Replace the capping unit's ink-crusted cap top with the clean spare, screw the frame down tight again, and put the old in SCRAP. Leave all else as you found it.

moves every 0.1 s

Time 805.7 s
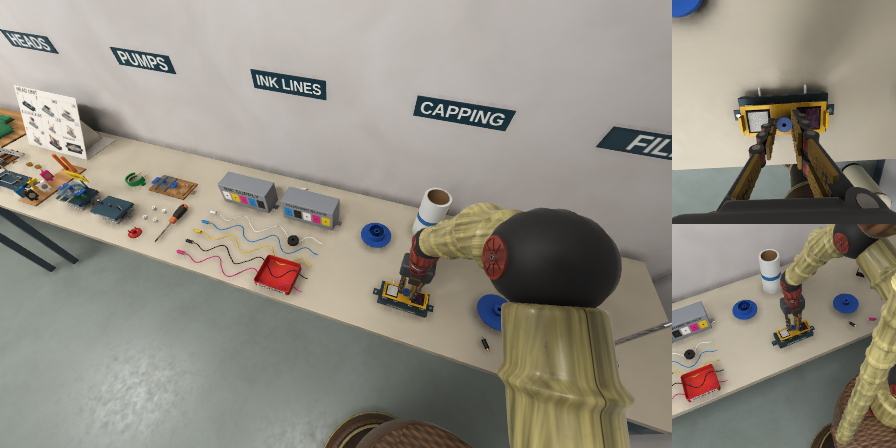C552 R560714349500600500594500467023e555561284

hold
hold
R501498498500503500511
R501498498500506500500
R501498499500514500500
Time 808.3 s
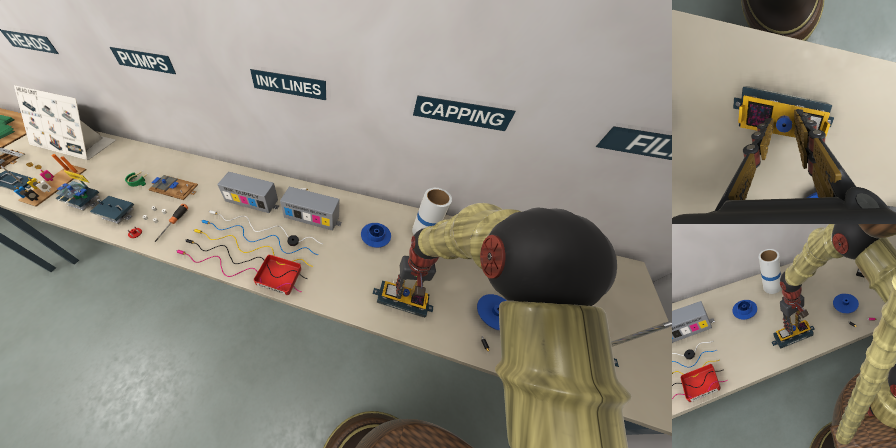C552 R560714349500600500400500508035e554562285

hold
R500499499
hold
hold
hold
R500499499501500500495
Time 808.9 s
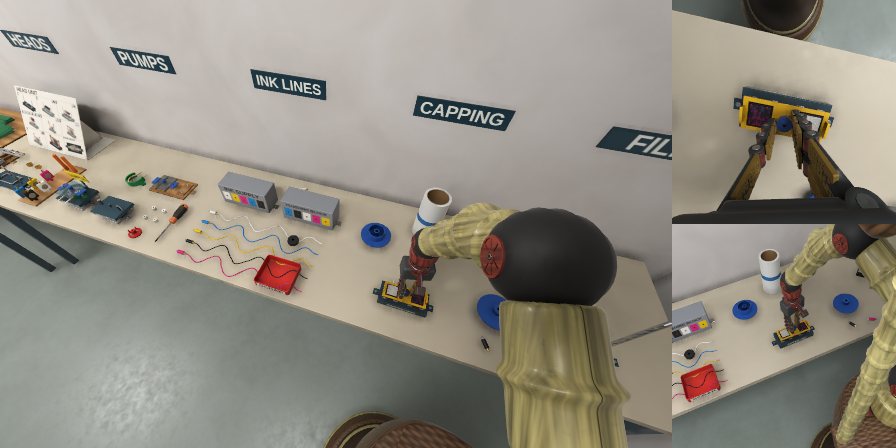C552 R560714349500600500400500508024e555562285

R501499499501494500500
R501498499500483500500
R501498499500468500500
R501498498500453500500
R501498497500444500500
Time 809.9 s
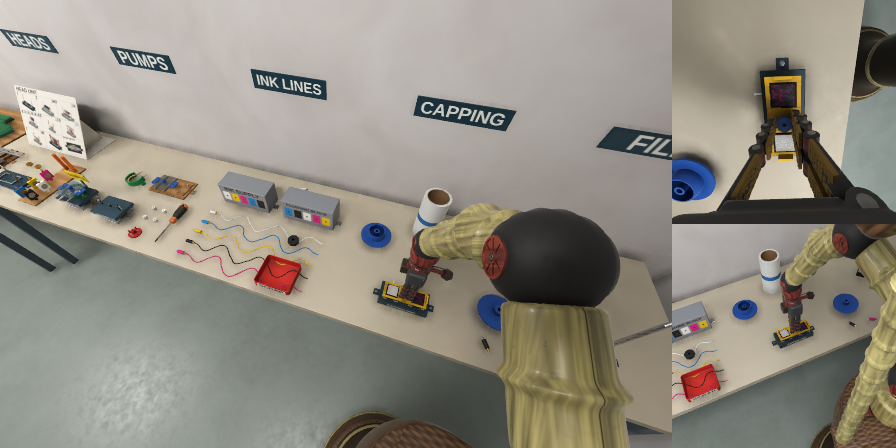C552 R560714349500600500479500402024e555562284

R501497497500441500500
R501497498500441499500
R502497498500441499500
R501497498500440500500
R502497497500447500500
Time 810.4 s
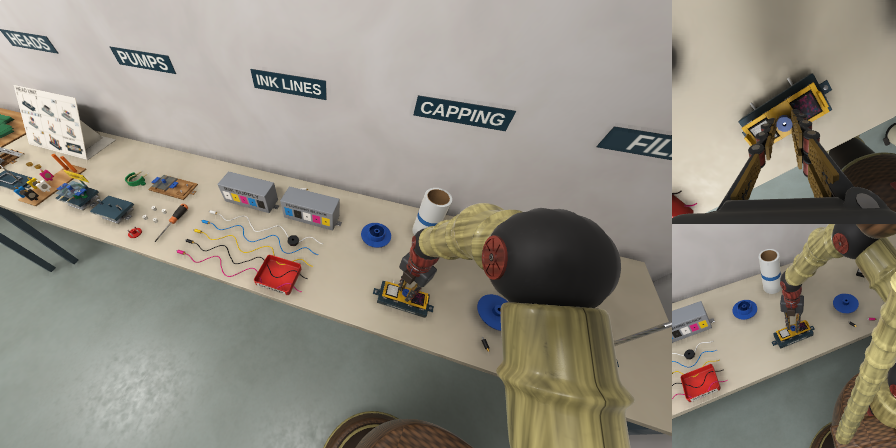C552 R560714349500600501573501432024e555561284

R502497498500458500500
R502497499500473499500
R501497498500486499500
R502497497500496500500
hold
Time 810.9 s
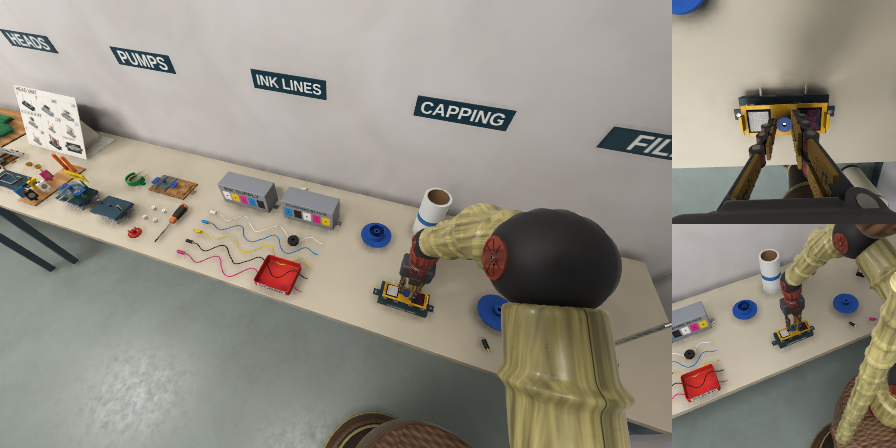C552 R560714349500600501595500468023e555561284

hold
hold
R500499499500500500500
hold
hold
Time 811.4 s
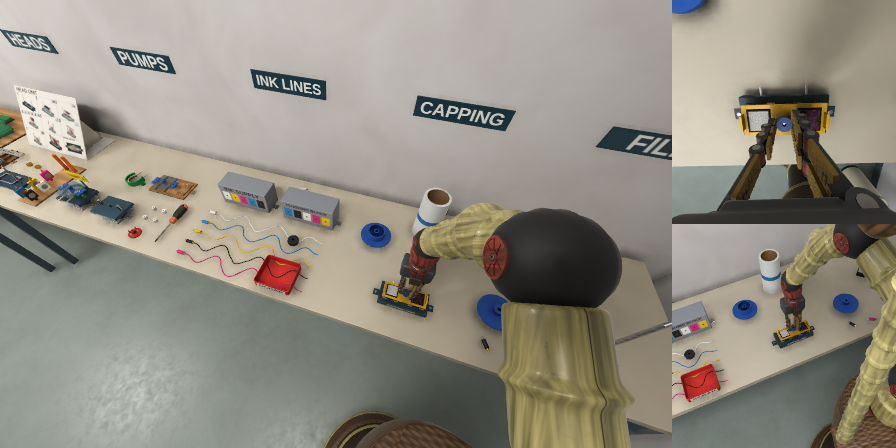C552 R560714349499600501595501469023e555562284

hold
R501498498500503499512
R502498497500506499500
R502498497500513499500
R502498497500523500500
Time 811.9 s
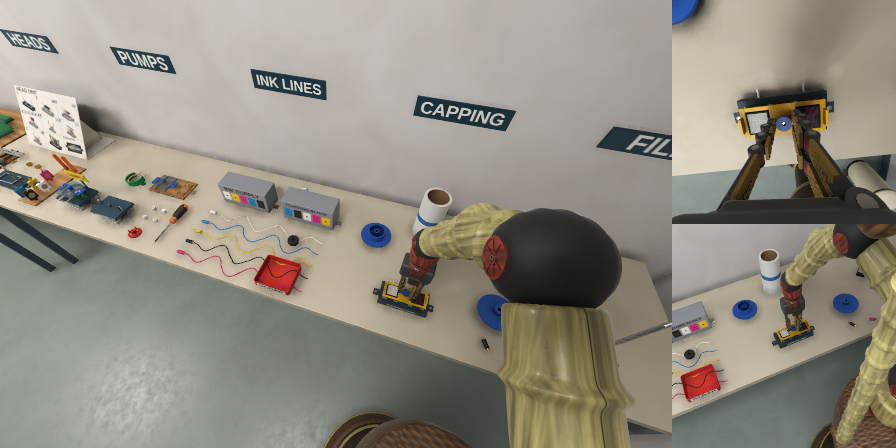C552 R560714349500600500590500457028e555561284

R501498498500538500500
R500499499500551500500
R499499500500557500500
R500499499500558500500
R500499499500558500500
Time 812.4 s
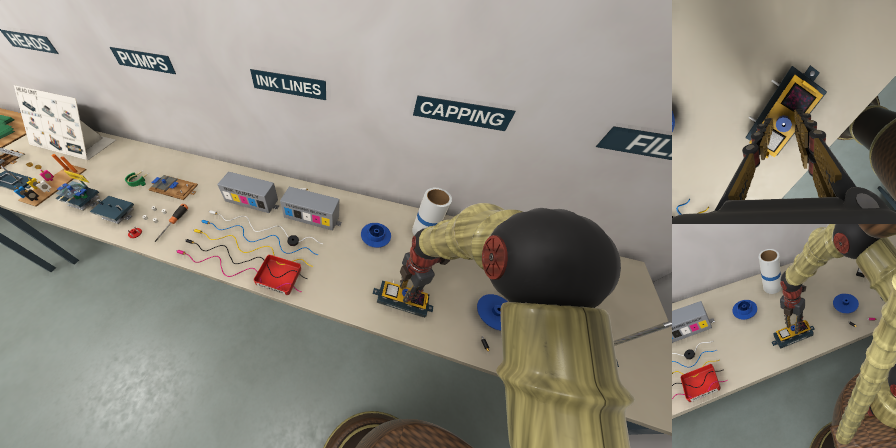C552 R560714349500600500521500402035e555562284

R501499498500558500500
R500499499500558500500
R500499499500558500500
R500499499500558500500
R501498498500558500500
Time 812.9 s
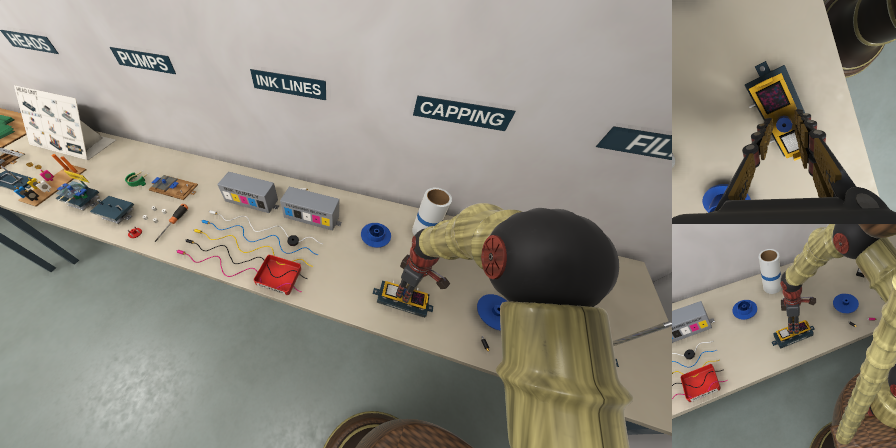C552 R560714349500600500427500432035e555562285

R501498498500559500500
R501499499500557499500
R500499499500547500500
R500499499500534500500
R500498498500518500500
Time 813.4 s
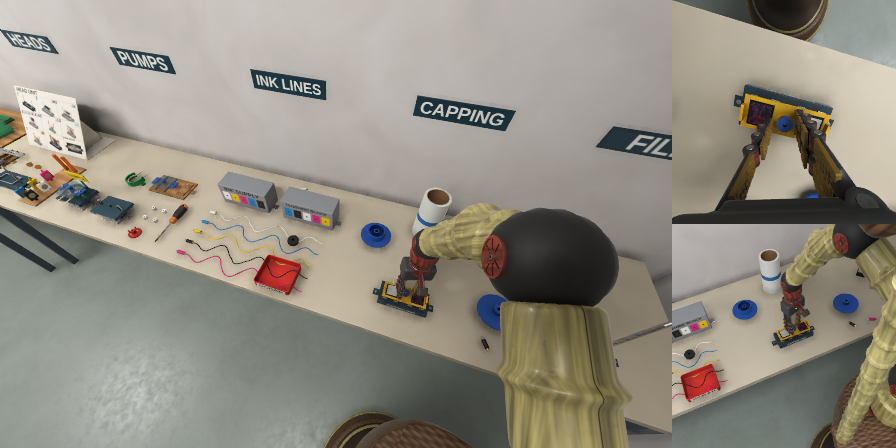C552 R560714349500600500400500506035e555562285

R500498498500507500500
R500498499
hold
R501499499500499500485
hold
hold
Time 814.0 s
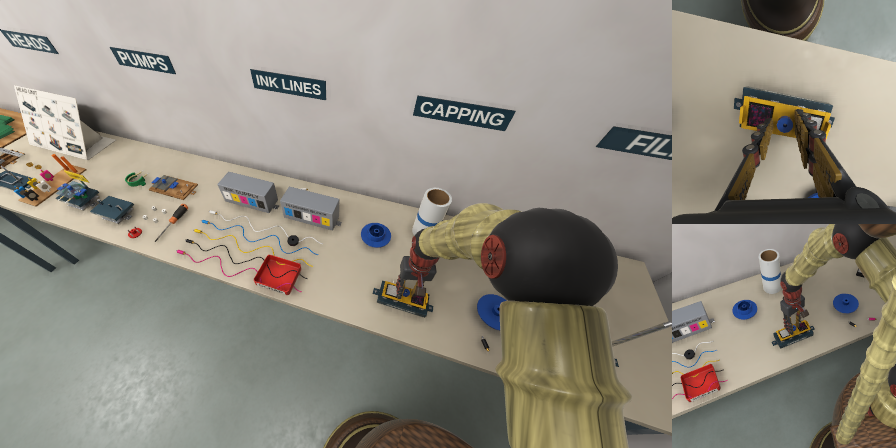C552 R560715349500600500400500508035e555562285

hold
hold
hold
R501498498
hold
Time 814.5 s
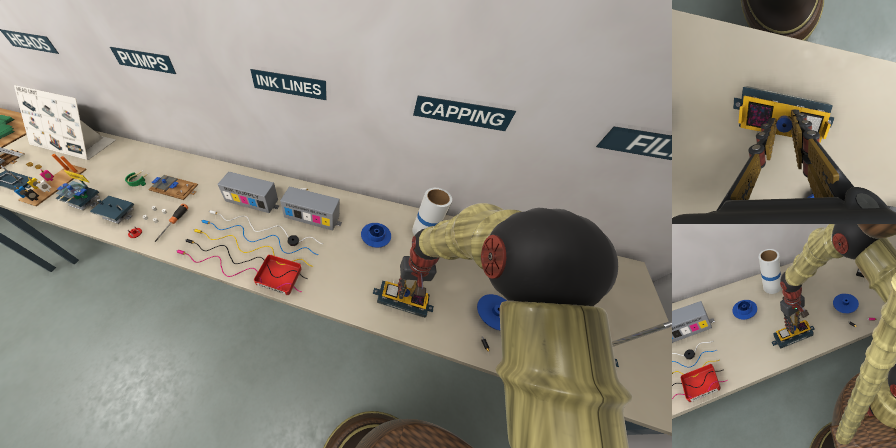C552 R560714349500600500400500508024e555562285

R501498498500498500495
R501498498500489500500
R501498498500476500500
R501498499500461500500
R501498499500449500500
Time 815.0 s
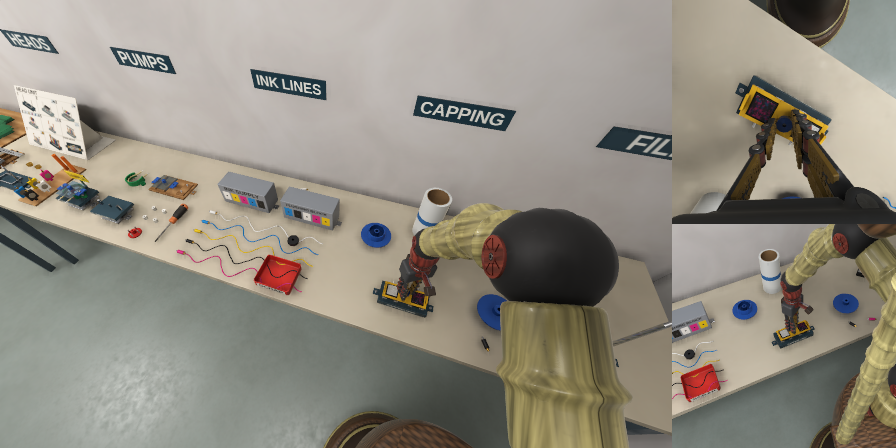C552 R560714349500600500403500477023e555562285

R501497498500442500500
R501497498500441500500
R501497498500441500500
R501498498500441500500
R501498498500441500500
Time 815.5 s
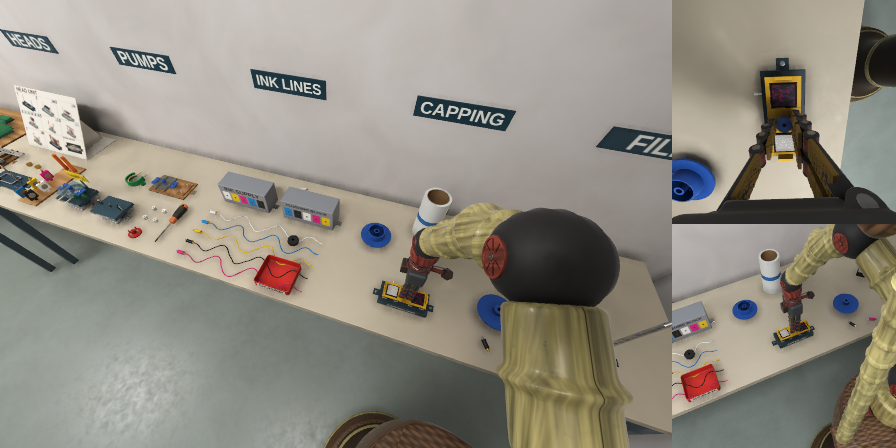C552 R560714349500600500478500402023e555562285

R501498498500441500500
R501497498500441500500
R501497498500441500500
R501497498500441500500
R501498498500442500500
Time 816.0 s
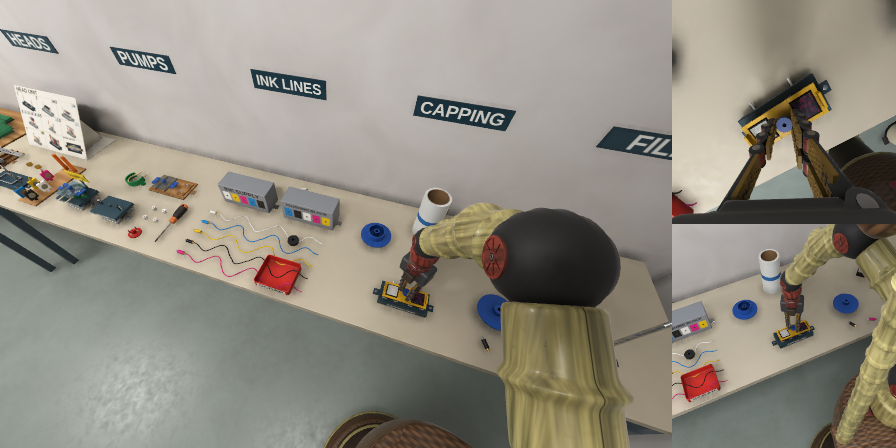C552 R560714349500600500573500432023e555562284

R502498498500452500500
R502498498500465500500
R502498498500481500500
R502498498500492499500
hold
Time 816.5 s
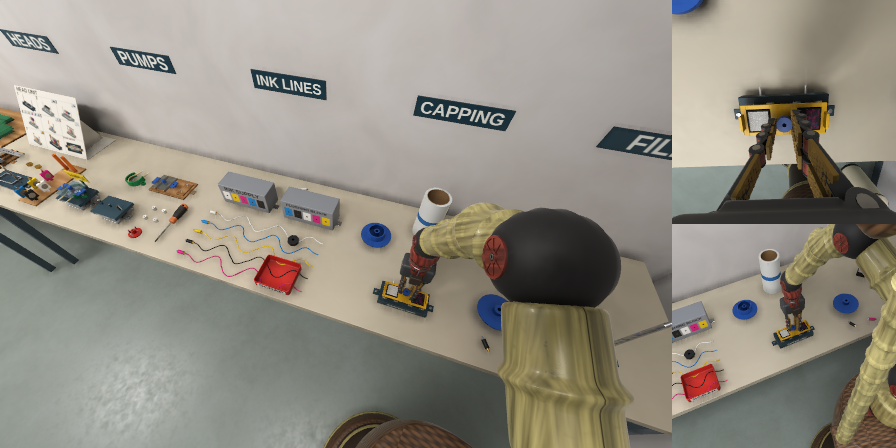C552 R560714349500600500595500468023e555562284

hold
R500498499500500500500
hold
hold
hold
R501498498500502500512
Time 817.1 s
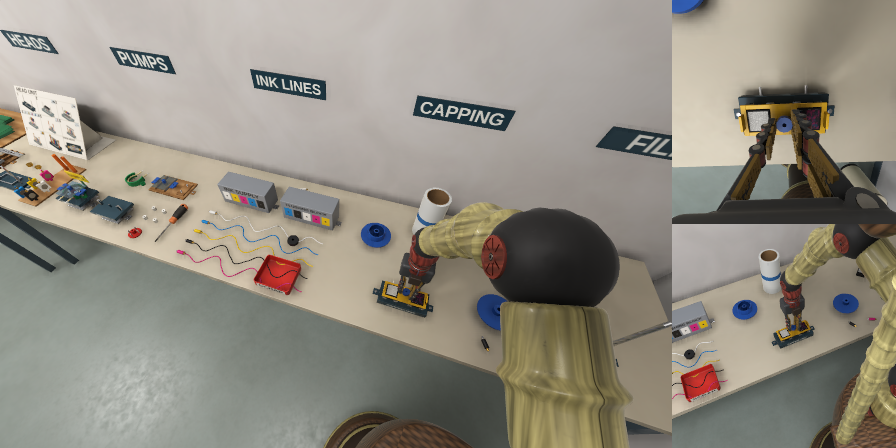C552 R560714349500600500595500468023e555562285

R502498498501505500500
R502498498501513499500
R502498498500523499500
R502498498500538500500
R502499499500551500500
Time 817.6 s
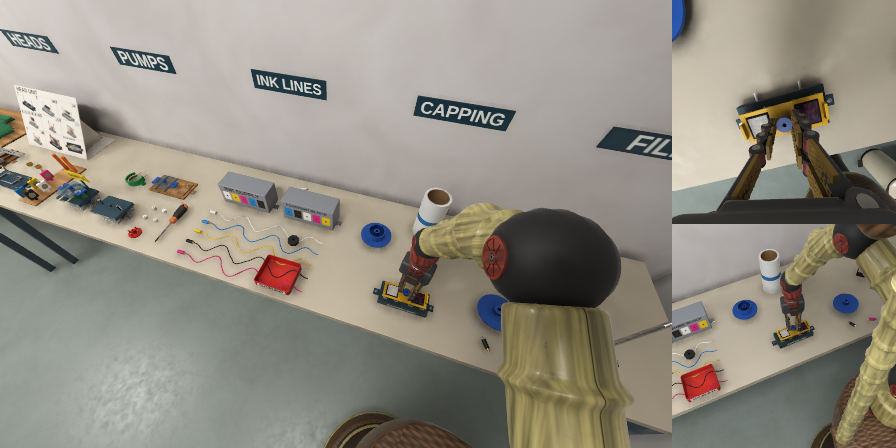C552 R560714349500600500580500440023e555561284

R502499499500558499500
R502499498500559499500
R501499498500559500500
R500499498500558500500
R499499499500558500500
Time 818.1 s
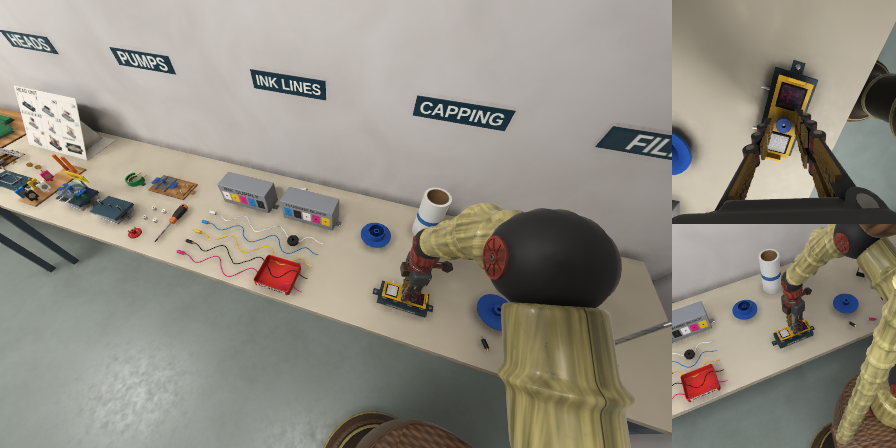C552 R560714349500600500490500401036e555562284

R500499499500558500500
R500499499500558500500
R501499499500558500500
R500499499500558500500
R500499498500557500500
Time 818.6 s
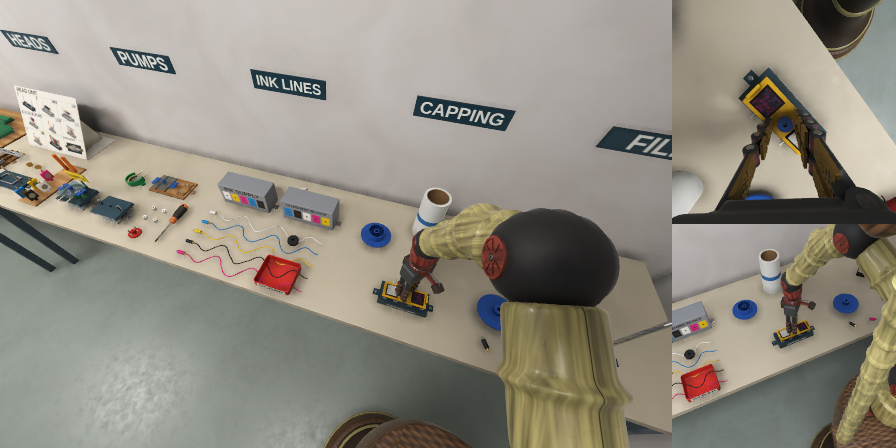C552 R560714349500600500409500458035e555562285

R500499498500547500500
R500498499500534500500
R500498499500519500500
hold
hold
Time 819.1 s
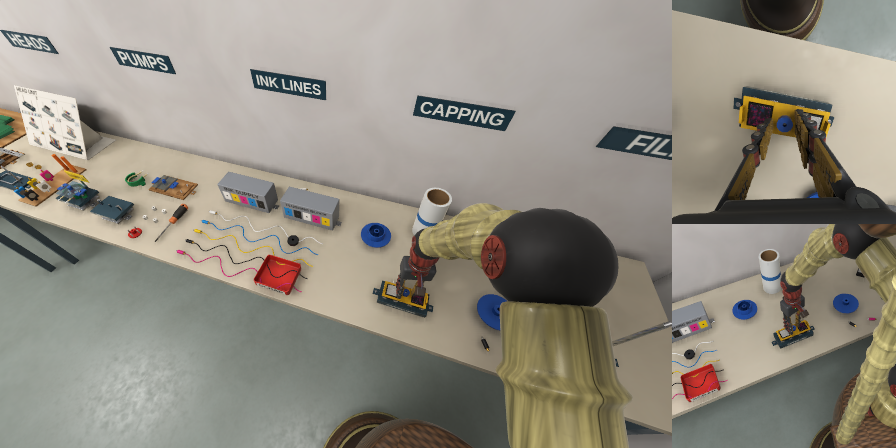C552 R560714349500600500400500509035e555562285

hold
R501498499500500500485
hold
hold
hold
hold
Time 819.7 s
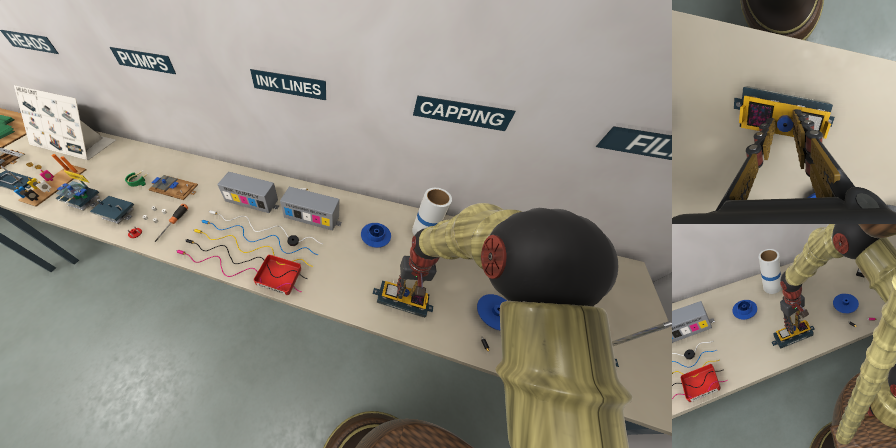C552 R560714349500600500400500509027e555562285

hold
hold
hold
R501498499500493500495
R501498499500482500500
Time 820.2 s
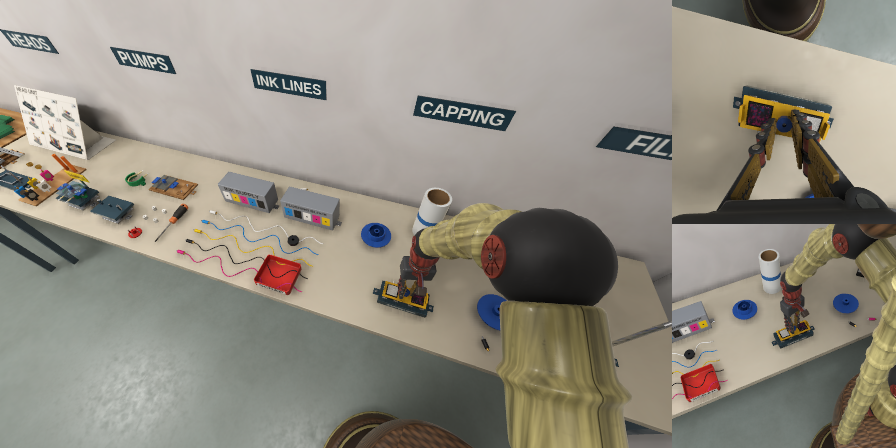C552 R560714349500600500400500503024e555562285

R501498499500468500500
R501498498501454500500
R501498498501444500500
R501497498500441500500
R502497497500440499500
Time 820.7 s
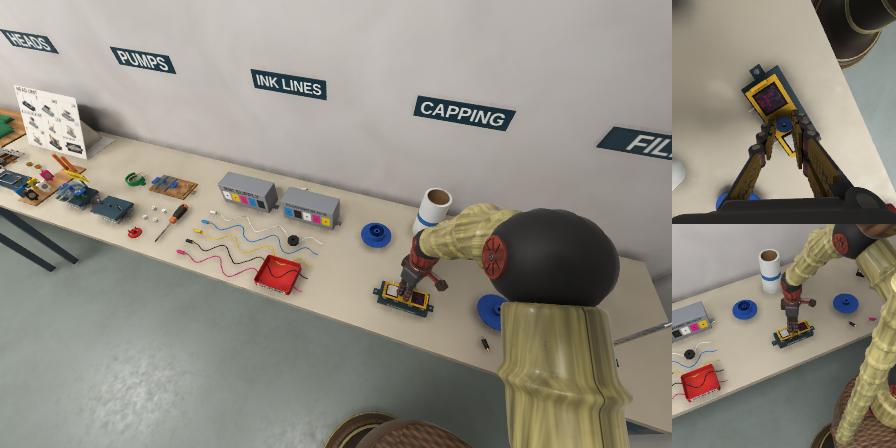C552 R560714349500600500425500434024e555562285

R501497498500440500500
R501497498500440500500
R502497498500441500500
R503497498500441500500
R501497498500441500500
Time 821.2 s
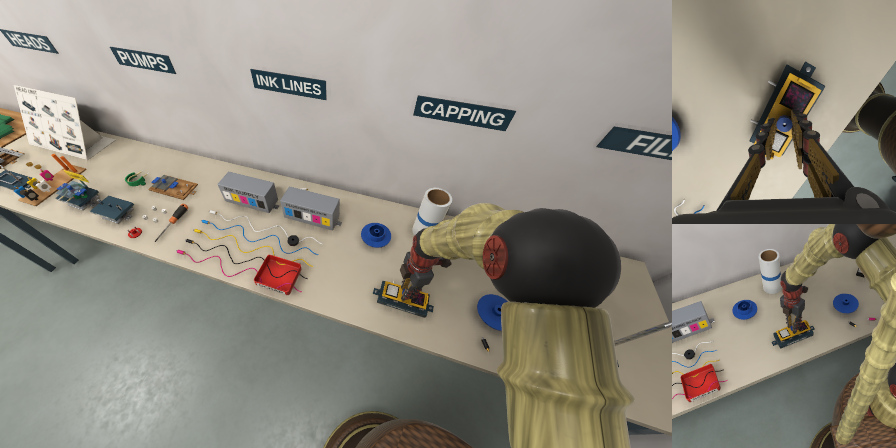C552 R560714349499600500529500404024e555562284

R502497497500440499500
R502497498500440499500
R502497499500447500500
R502497497500458500500
R502497498500473499500
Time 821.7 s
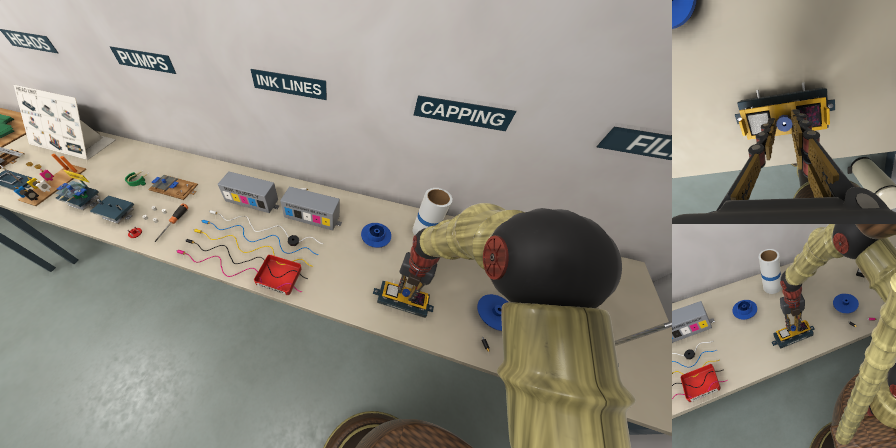C552 R560714349499600500592501462024e555562284

R502497498500487499500
hold
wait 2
R500498499500500500500
hold
hold
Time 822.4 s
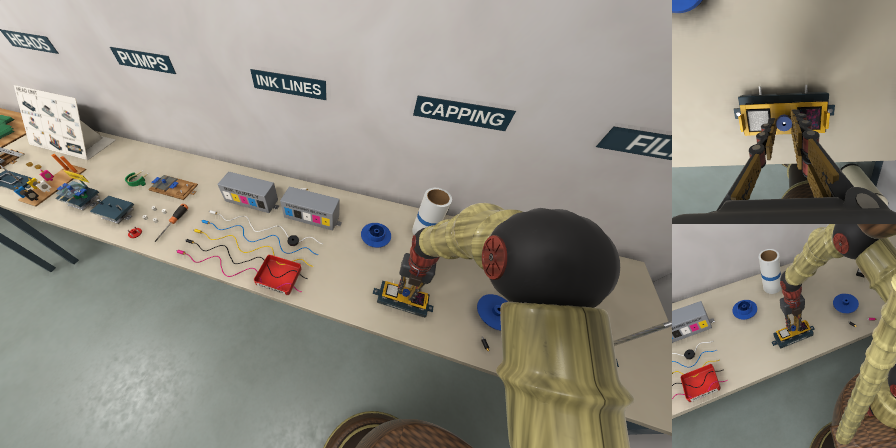C552 R560714349500600500595500468023e555562284

hold
hold
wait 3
R501498499500502500512
R502498499500505500500
R502498499500513499500
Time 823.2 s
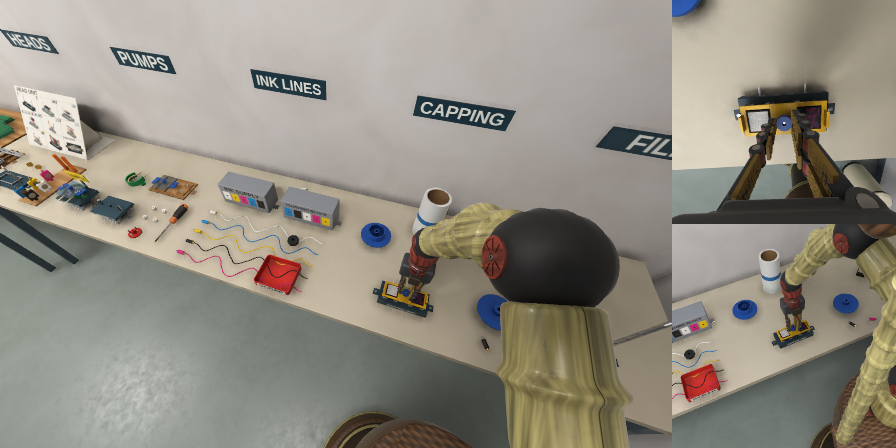C552 R560714349500600500593500463023e555562285

R502498499501523499500
R502498499501538500500
R501499498500550500500
R500499498500557500500
R499499499500558500500
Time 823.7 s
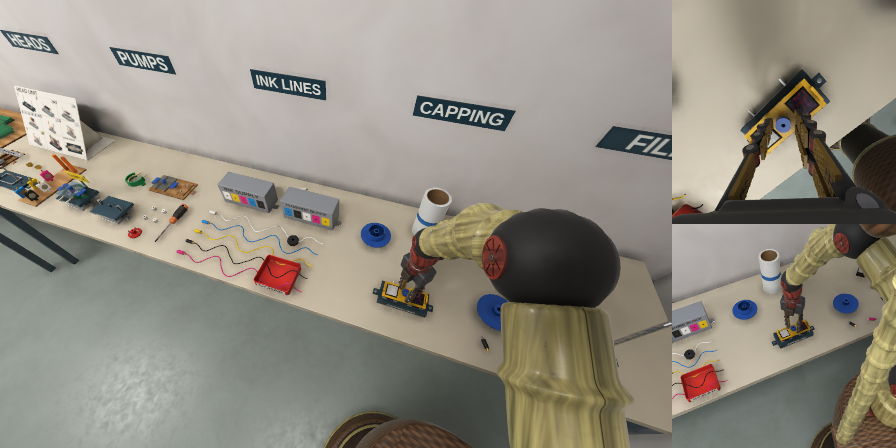C552 R560714349500600500540500408035e555562284

R500499499500558500500
R500499498500558500500
R501499498500558499500
R500498498500558500500
R500499499500558500500
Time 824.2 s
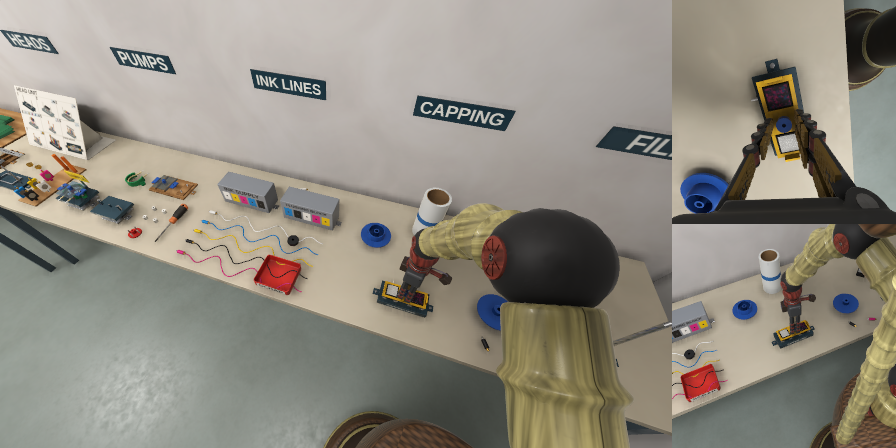C552 R560714349500600500442500418035e555562284

R500499499500559500500
R501499499500559500500
R501498499500556500500
R500499499500546500500
R500499499500534500500
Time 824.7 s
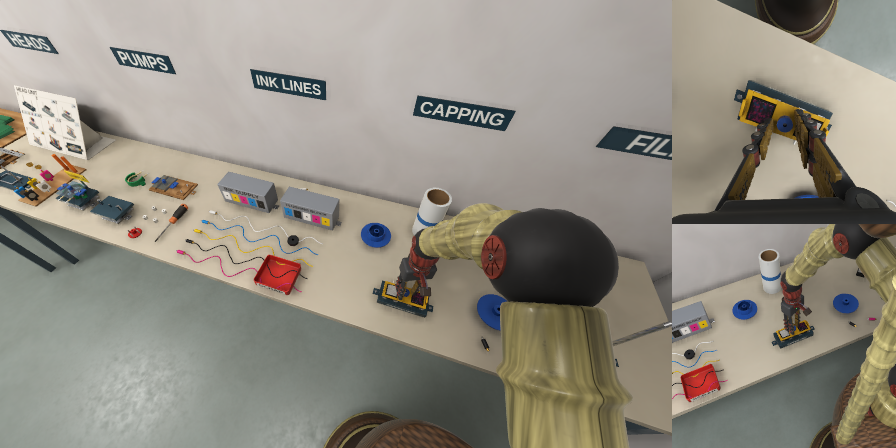C552 R560715349500600500400500497035e555562285

R500499498500519500500
hold
hold
hold
R500498499500500500485
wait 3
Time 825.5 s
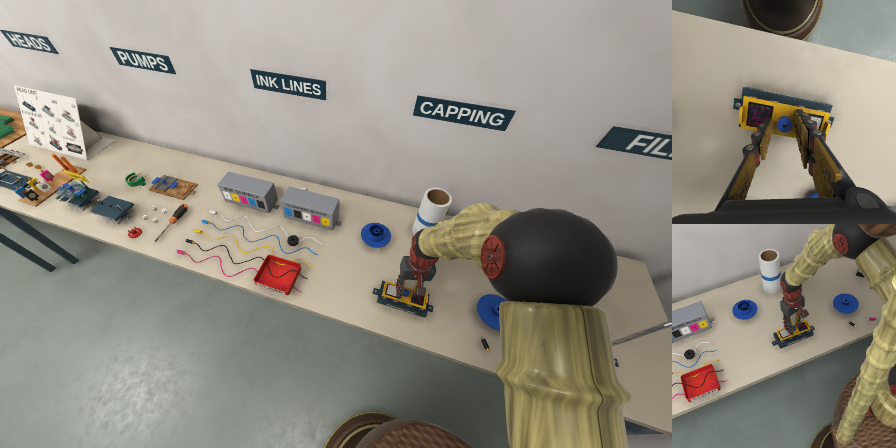C552 R560715349500600500400500509035e555562285

hold
hold
hold
hold
hold
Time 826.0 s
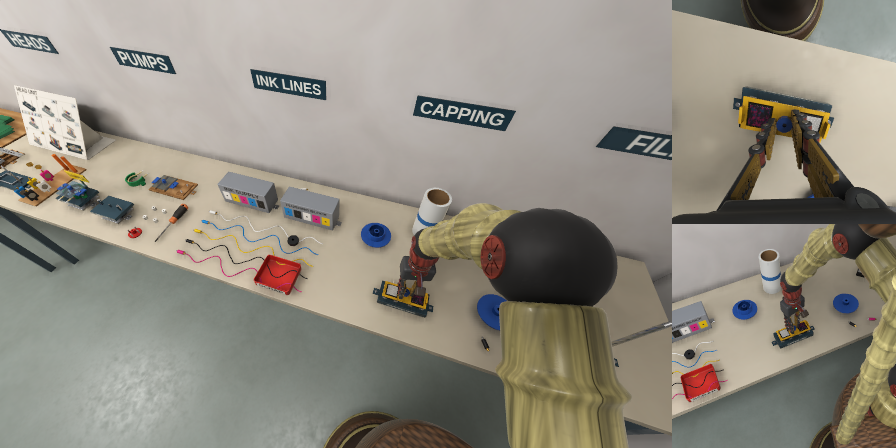C552 R560715349500600500400500508024e555562285

R501498499500500500495
R501498499500494500500
R501498499500483500500
R501498499501468500500
R501497499501454500500
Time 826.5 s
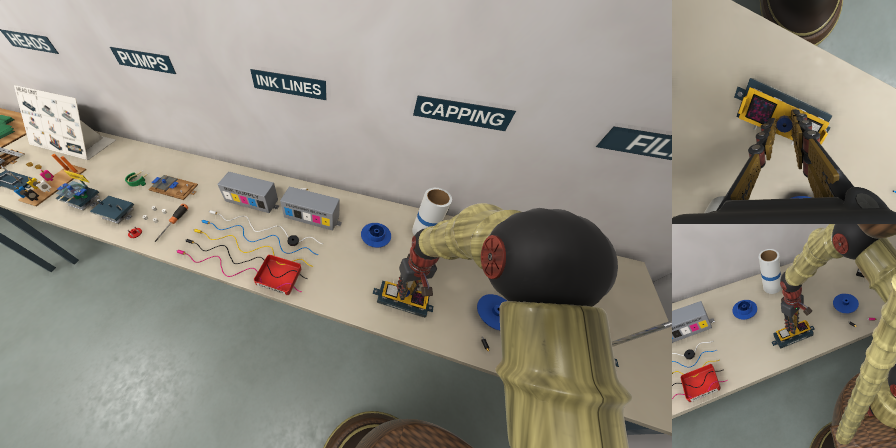C552 R560714349500600500403500478024e555562285

R501497498500445500500
R501497498500441500500
R502497498500440500500
R501497498500440500500
R501497498500441499500
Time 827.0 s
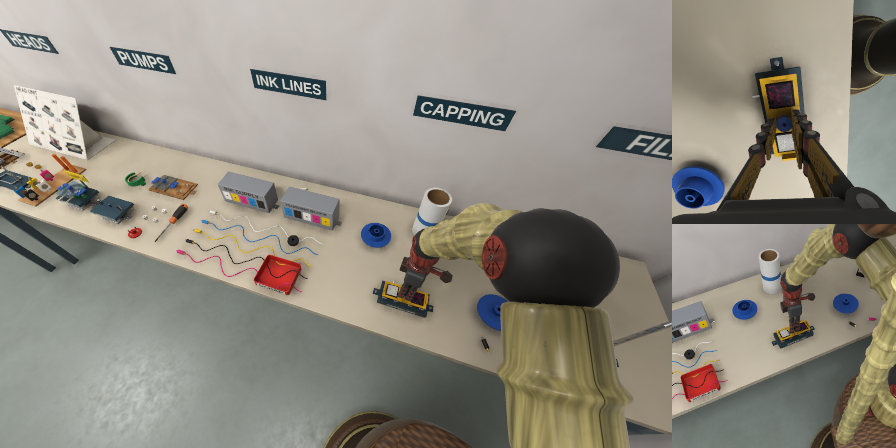C552 R560714349500600500468500405024e555562284

R501497498500441499500
R502497498500440500500
R501497498500440500500
R502497498500441500500
R502496498500441500500
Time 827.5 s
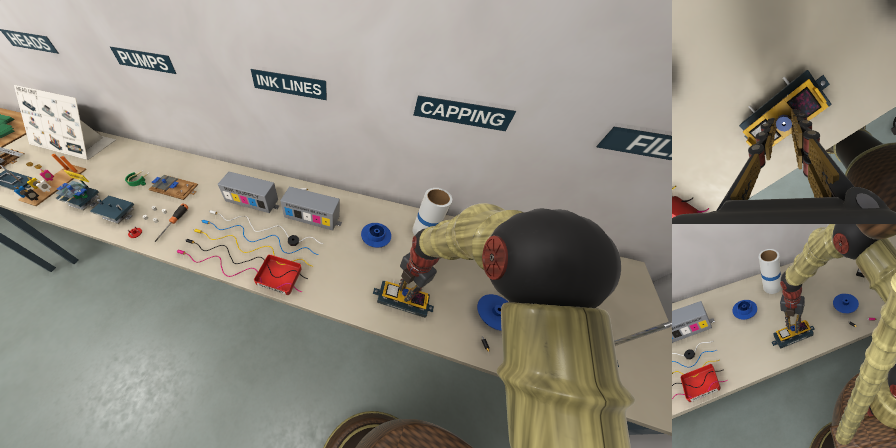C552 R560714349500600501565501424024e555562284

R502496499500447500500
R502497498500458499500
R502497498500472499500
R502497498500486499500
R502497499
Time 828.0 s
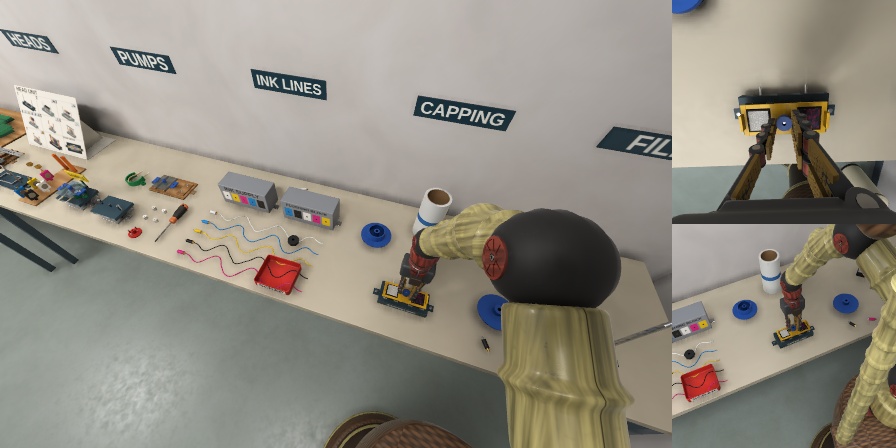C552 R560714349500600500595500468023e555562284

hold
hold
R500498499500500500500
hold
hold
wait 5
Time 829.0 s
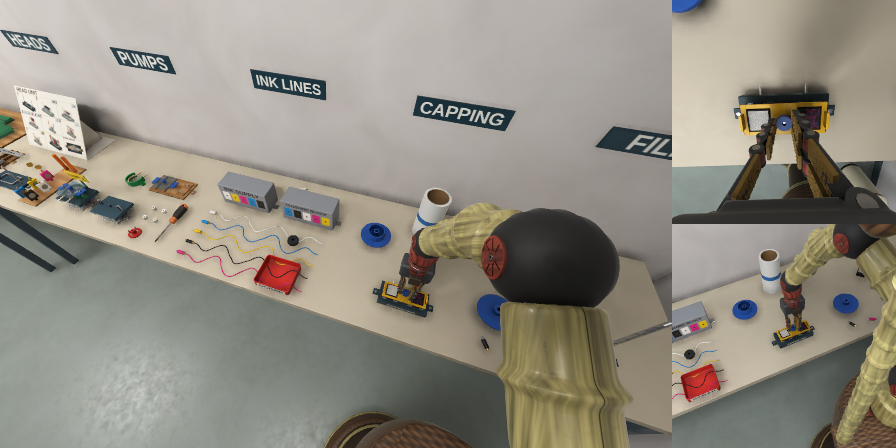C552 R560714349500600500595500468023e554562285

R501498499500502500512
R502497499500505499500
R502497499500513499500
R502497499501523500500
R501498498501538500500
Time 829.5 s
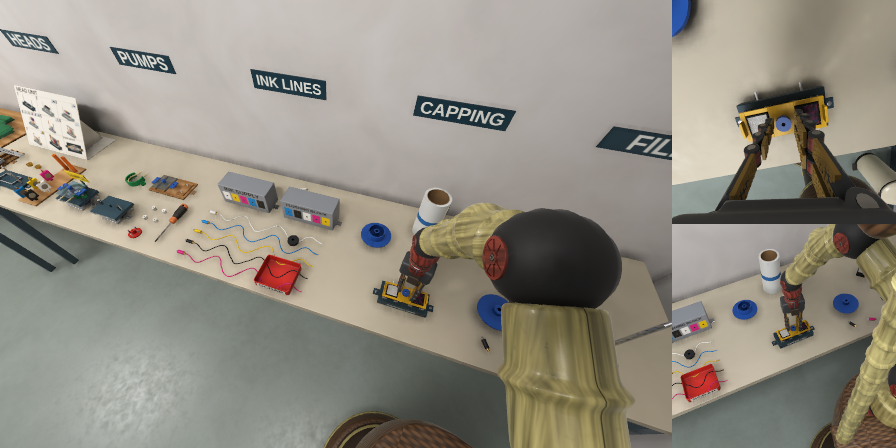C552 R560713349500600500584500446036e555561284

R500499498500551500500
R500499499500557500500
R500499499500558500500
R500499499500558499500
R500499498500558500500
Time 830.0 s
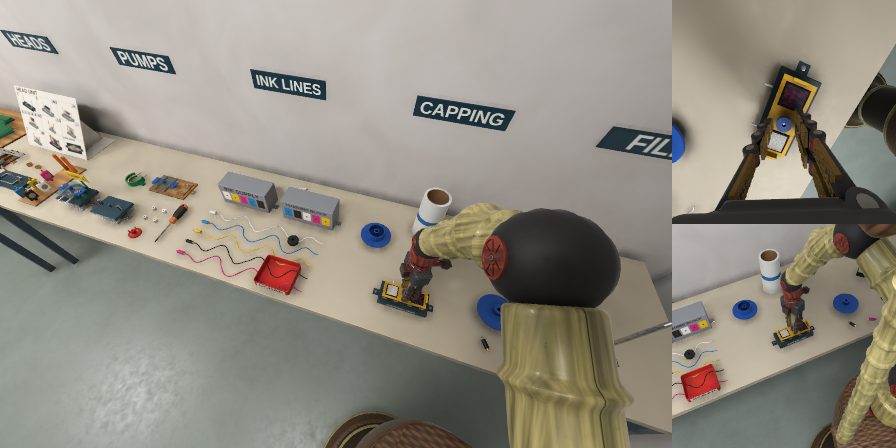C552 R560714349500600500500500400035e554562284

R500499499500558500500
R501499498500558500500
R501499499500558500500
R500499499500558500500
R500499499500558500500
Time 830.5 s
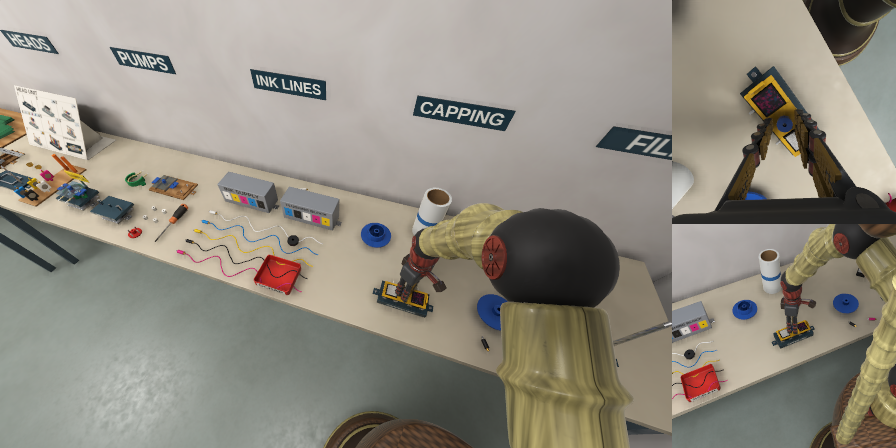C552 R560714349500600500414500448035e555562285

R500499498500556500500
R501499498500547500500
R501498499500535500500
R500498499500519500500
hold
